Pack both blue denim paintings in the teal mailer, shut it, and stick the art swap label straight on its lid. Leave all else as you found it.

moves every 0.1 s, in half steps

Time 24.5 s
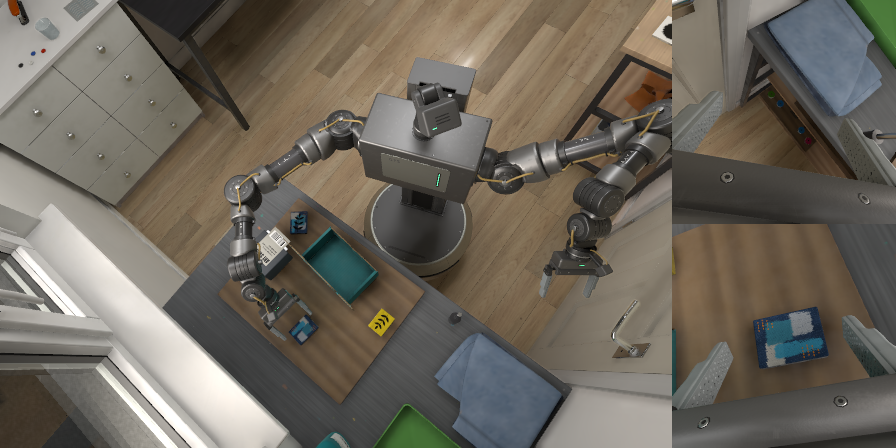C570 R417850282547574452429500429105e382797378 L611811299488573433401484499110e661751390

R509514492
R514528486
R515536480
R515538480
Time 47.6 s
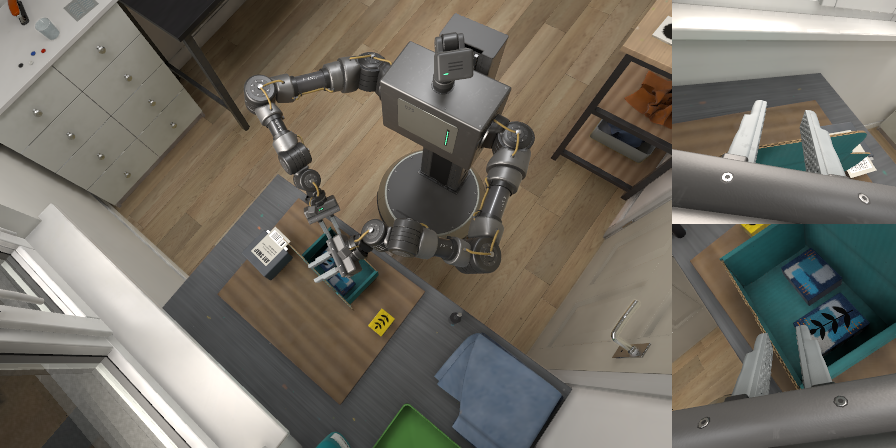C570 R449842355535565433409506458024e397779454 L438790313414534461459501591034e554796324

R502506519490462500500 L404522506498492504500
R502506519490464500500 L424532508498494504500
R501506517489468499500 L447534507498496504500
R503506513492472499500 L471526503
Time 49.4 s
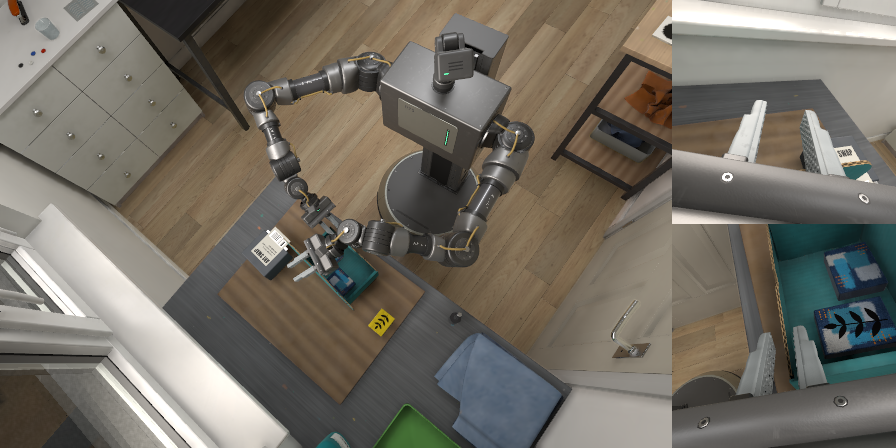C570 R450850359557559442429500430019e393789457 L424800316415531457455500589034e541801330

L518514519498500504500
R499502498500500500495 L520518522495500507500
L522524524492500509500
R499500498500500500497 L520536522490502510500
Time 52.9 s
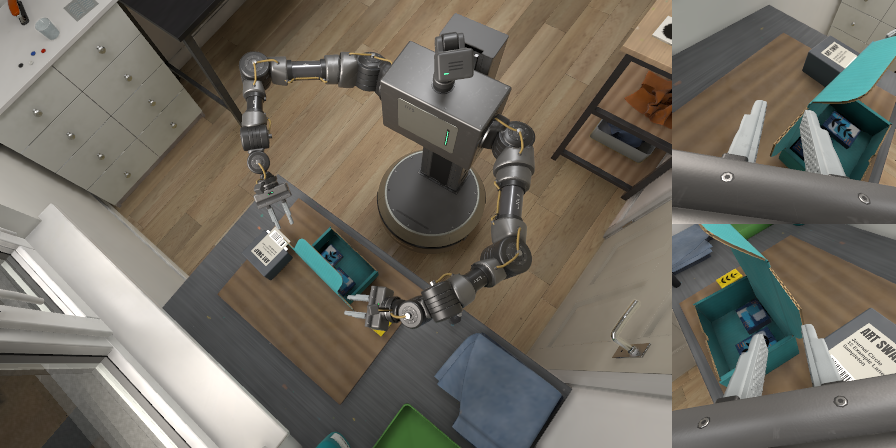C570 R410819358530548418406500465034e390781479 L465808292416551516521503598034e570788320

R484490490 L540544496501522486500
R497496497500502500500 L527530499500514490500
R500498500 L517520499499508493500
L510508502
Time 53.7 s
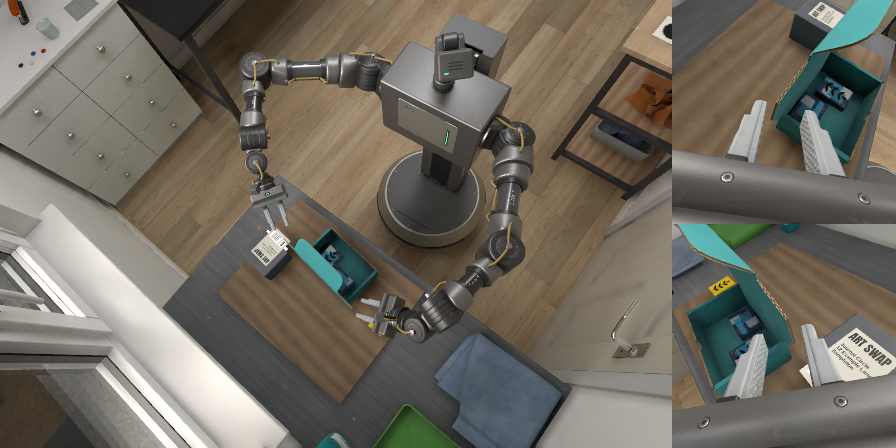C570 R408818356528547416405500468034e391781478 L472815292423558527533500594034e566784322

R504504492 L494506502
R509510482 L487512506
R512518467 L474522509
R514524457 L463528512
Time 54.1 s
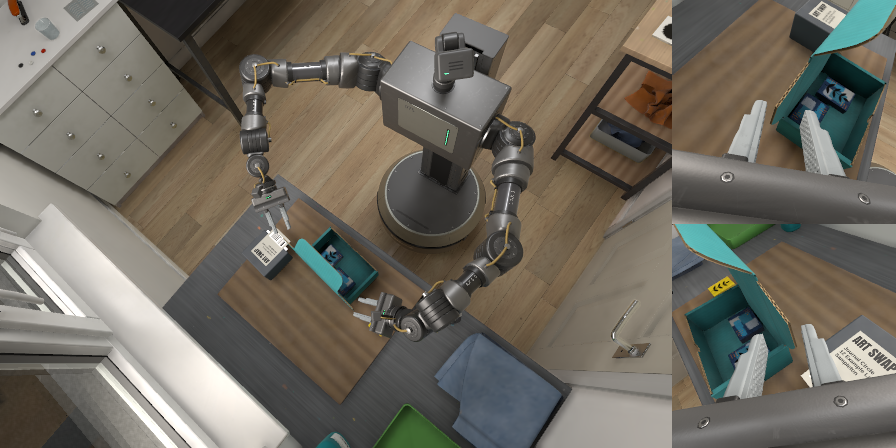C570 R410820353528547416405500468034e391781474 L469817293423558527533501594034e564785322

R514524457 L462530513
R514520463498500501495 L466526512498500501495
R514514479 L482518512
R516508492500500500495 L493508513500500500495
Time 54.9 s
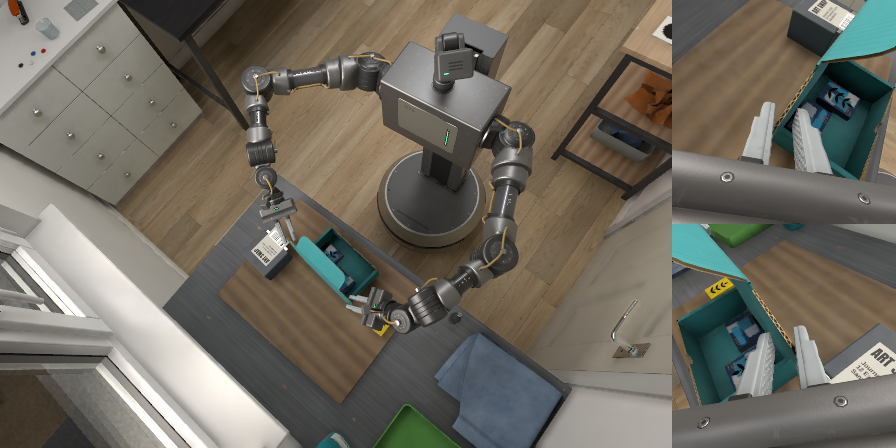C570 R415824346528547416405500468020e392783467 L463823297423558526533501594019e564791321

L503498503500500500495
R501500502500500500495 L501500502500500500495
R501500502 L500500500500500500495
R501500502500500500497
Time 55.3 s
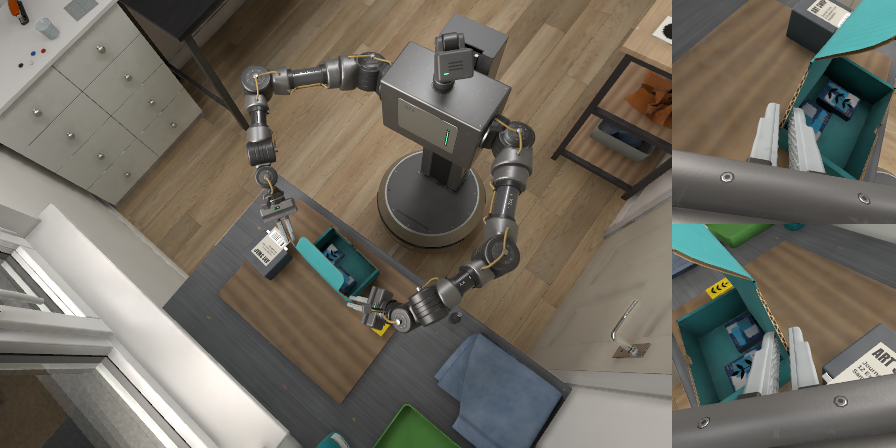C570 R415824346528547416405499468011e392783468 L463823298423558526533501594010e564791321

L500500500500500500497
R500500500500500500497
L499500498500498500497
R497502500500502500497 L500500497
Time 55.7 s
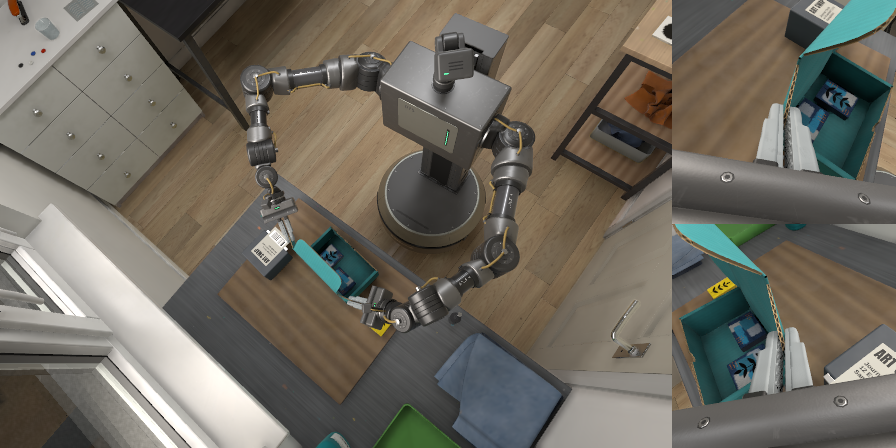C570 R416824346529547416406499467005e392783467 L463823298423558527534501594003e564791321

hold
hold
R501500504 L506500501500498500497
R505500506501506502500 L508502504500494500500
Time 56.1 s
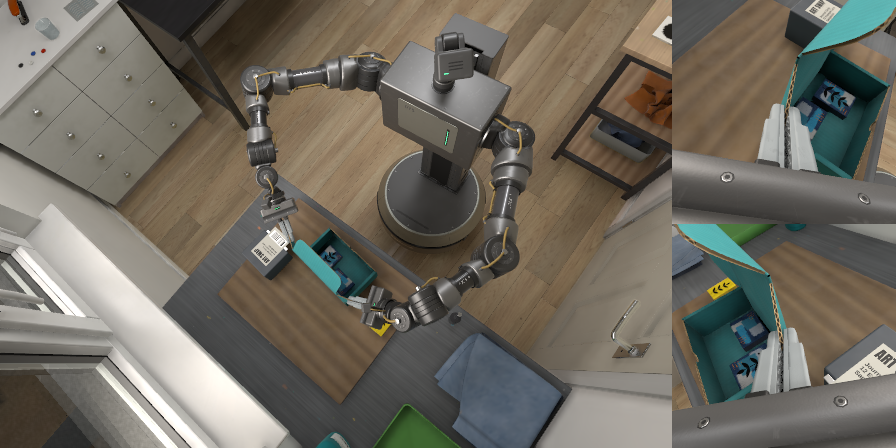C570 R416824346529547416405499467002e392783467 L463823299423558527533501594002e565791321

R509500508501512502505 L509502508500488500500
R513500507503520500500 L509502511500480500505
R515502506503526500500 L507502512502474499500
R514502504503530500500 L506502511502470499500e535540492
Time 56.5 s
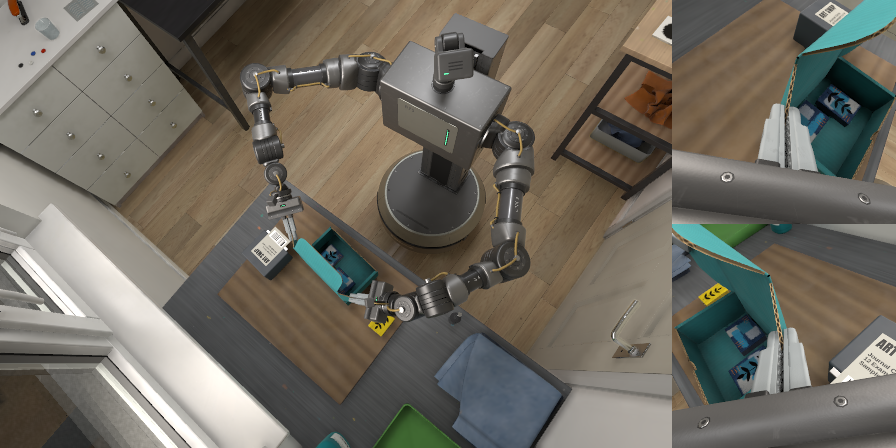C570 R418824348518547413402499480002e391782469 L464823301420557517521501598002e573797319

R511500501502530499500e509478485 L503502510500470500500e529532494
R510500500502528499500 L502502509500470500500e525524495
R507500499500522500500 L501502507500478500500
R504500499500514500511 L501500504502486499500
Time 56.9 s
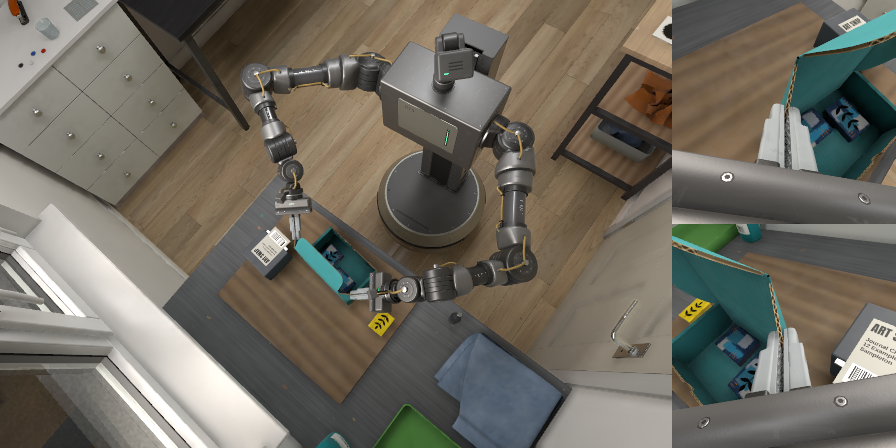C570 R420824348500546411400499499003e393779466 L465823302418557501502501600002e578803318

L501500502502492499500
L500500500
R500500500
hold
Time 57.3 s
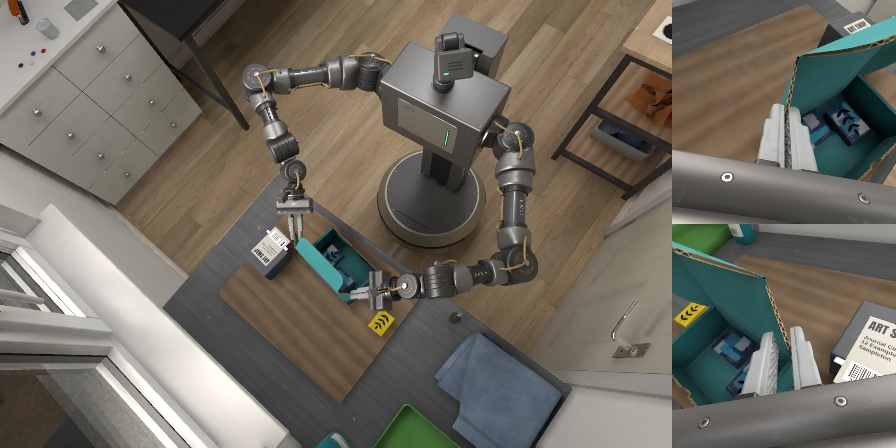C570 R420824348498547412400499502014e393778465 L465823303418557499499500600002e578803318

hold
R507502499500500500510 L498500501500494500500
R513502497 L498502504500488500500
R520502496 L499502508500476500500
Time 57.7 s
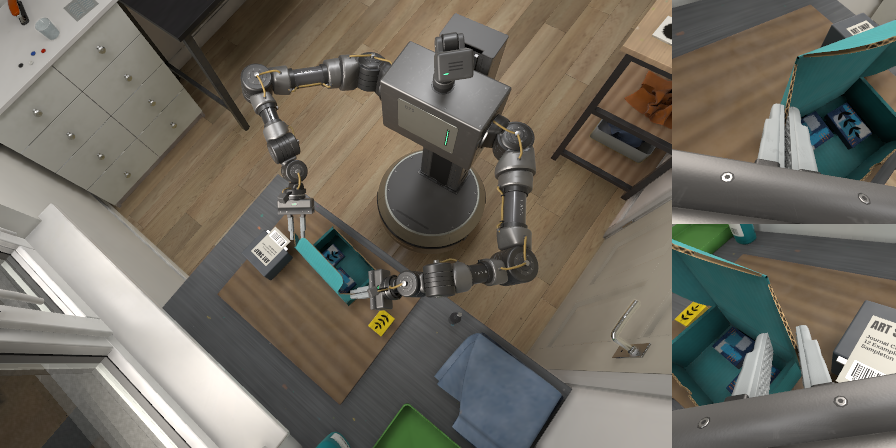C570 R421824348498547412400499502024e394778464 L465823303418557495495501600002e578803318

R525502495502500499507 L497502513500468500500
R526502494 L497502513500464500500
R525502493 L494502512500462500500
R523502494 L494502512500460500500
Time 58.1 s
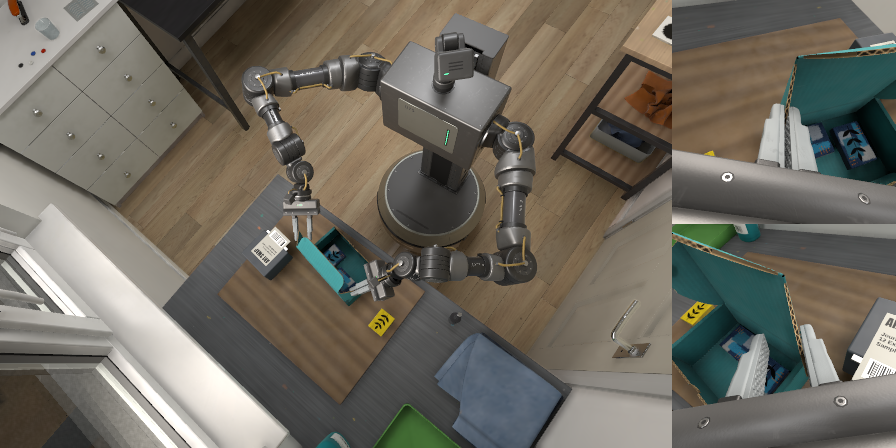C570 R425825347498547412400500502032e395777461 L465823305421557478474501596002e577803318

R522502492500500500503 L493500513502460499500
R521500491 L491500515502460499500
R518500488 L489502514502460499500e436460516
R517500486 L487502516502462499500e430444521
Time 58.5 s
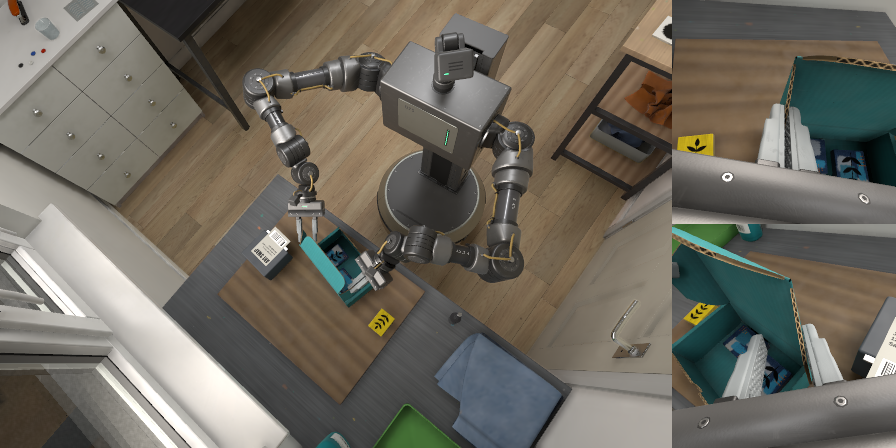C570 R429825346497547412400500503036e396776458 L464823307432557453443500582002e567798320

R520500486499498498500 L488502517500466500500e435438525
R522504495497498500500 L496504521498476501500e455448521
R526508507494498499500 L507510525498484504500e476460515
R531516516494498499500 L518516529498494504500e495472507
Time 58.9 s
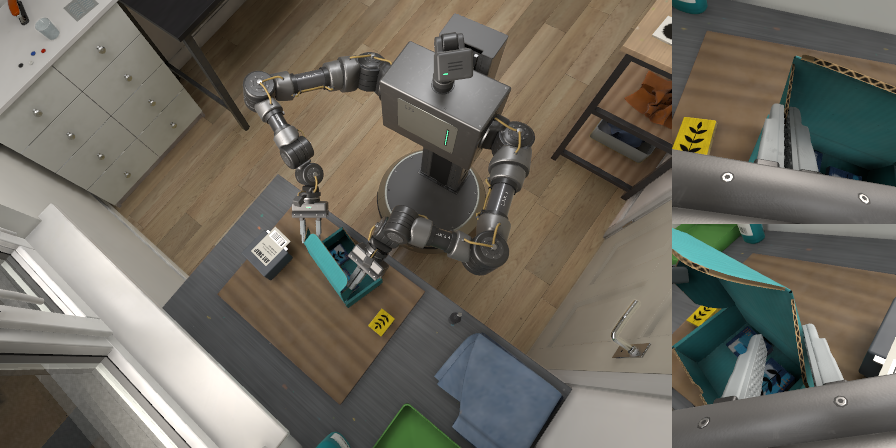C570 R433825345497546411400499504036e397776456 L464823310442554439427500569003e557788324

R531522519494498499500 L522522531498500504500e507476502
R529528520495498497500 L522528531495504504500e513478500
R528532521495496497500 L520532528495504504505e507480502
R525534521496496498500 L517534527497504503500e503482503
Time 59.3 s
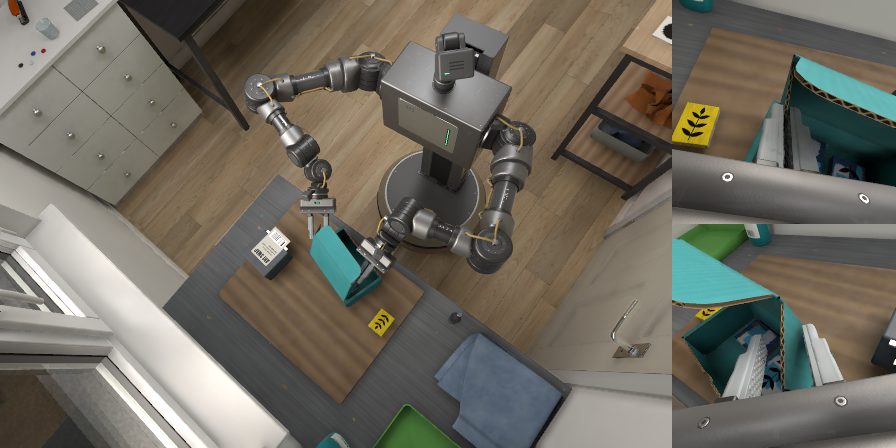C570 R437828349496541409400499504036e395781456 L468827314440549436426499568004e559783324

R522536521496498498500 L516534526497504503500e501482504
R521540519496498498500 L515536524495504504500e497484505
R523546515495498497500 L513546523497504503500e488490507
R523552512496496498500 L512560521498504501505e481496508
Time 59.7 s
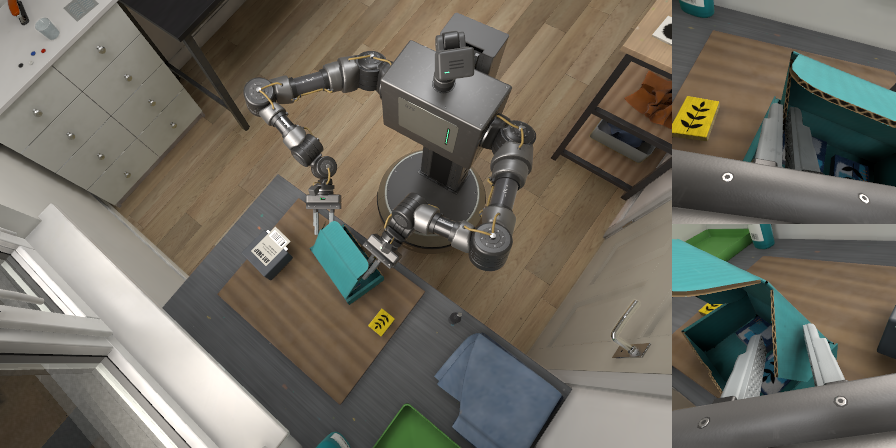C570 R441833354495535407400498504037e393789458 L472831318437540434427497568005e559779325

R521556506497496497500 L510570518500504497500e475500510
R516556500499496496500 L507568512500504497500e476502509
R513550500499496496500 L506552508498502501505
R507532502496498498500 L505530503497500503490
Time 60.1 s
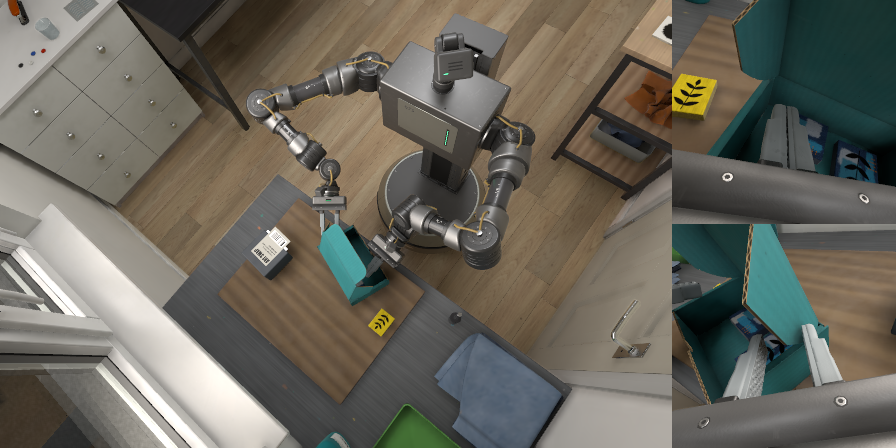C570 R444843355497533406400499503035e392802458 L474842321435538434428497569000e554780327

R505514506 L504514505
hold
hold
hold
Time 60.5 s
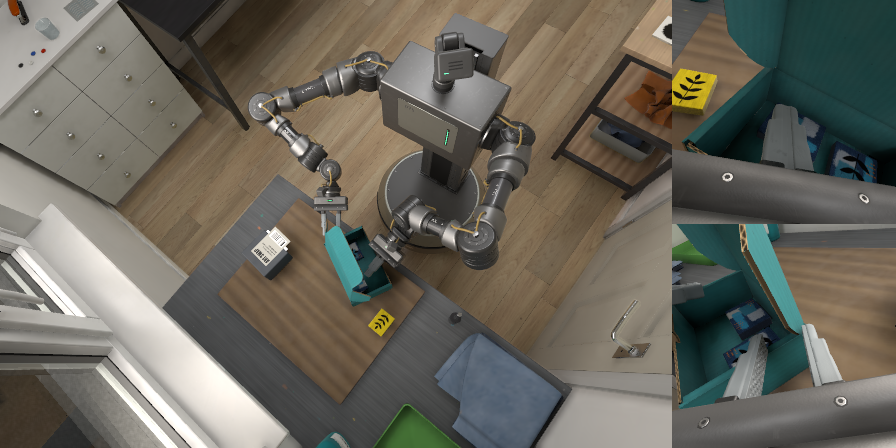C570 R445844356497532405400500503035e391806459 L475844322435537434428498570000e553782327

R499502498 L500504497
R498502501499498498500 L500504497501500502500
R497502503 L502504499
hold
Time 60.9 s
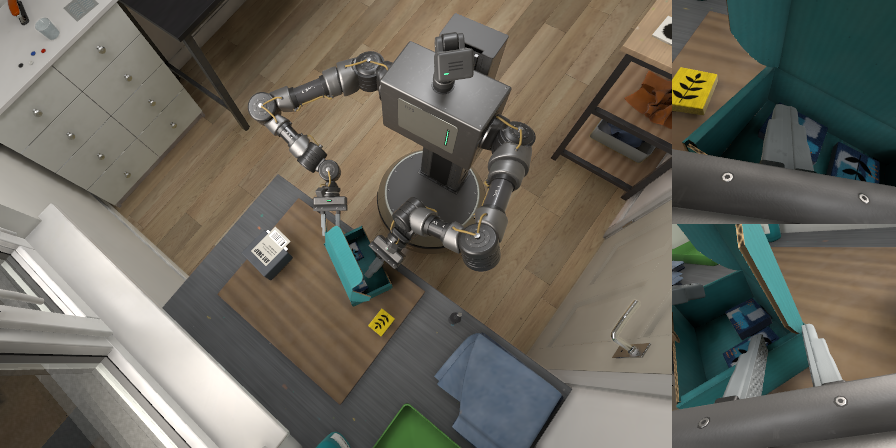C570 R444845356498531405400500502035e391807461 L475845321435537434428497569000e554782326

hold
hold
R500500503 L503496503e492488506
R499500506 L505488506e490476510
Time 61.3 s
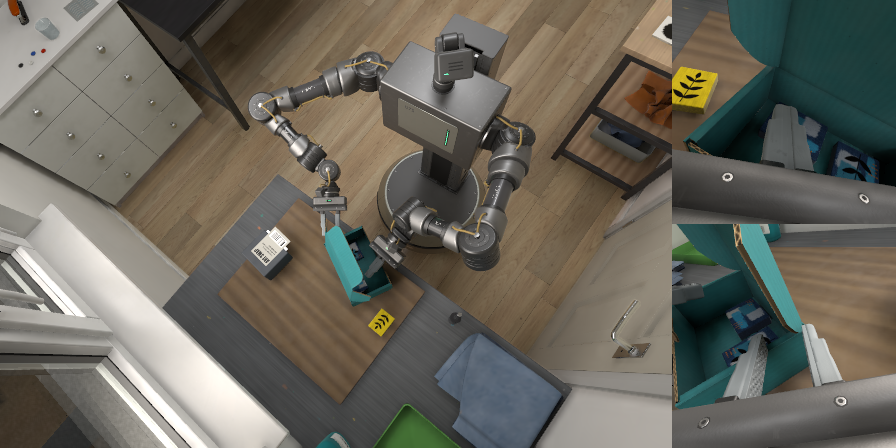C570 R444845357498531405400500502035e391807461 L475844321435537434428497569000e553782327

R498500510 L510478510499500498500e490468513
R494500515 L513472510499502496500e500466510
R494498521 L514468499496506488500
R495498525 L516464487493512482500
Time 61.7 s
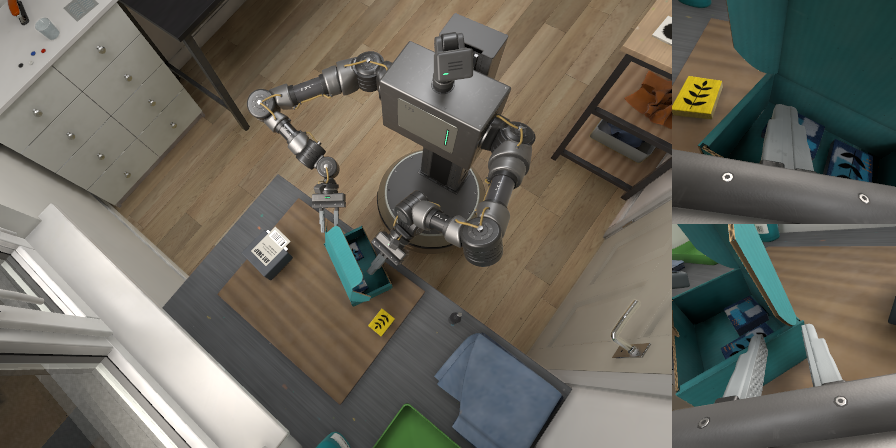C570 R443845360498531405400500502035e390808464 L477839322435540435430502572000e554775328

R493500529501500502500 L515464475491516476500
R488498533505500503500 L513464469490522475500
R479494535509498505500 L512464467490526475500
R471488534512498506500 L513460469490528475500
